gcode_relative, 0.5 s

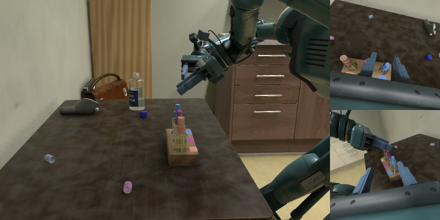R 400 -174 907, 23 94 -25, 97 -24 -1, 58. L 449 -37 900, 78 -2 -62, -4 -100 -1, 40. Base. Camera 519 872 1111, -2 -96 -29, -100 3 0

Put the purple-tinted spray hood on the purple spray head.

M100 (base) 18.5 -25.2 -14.7
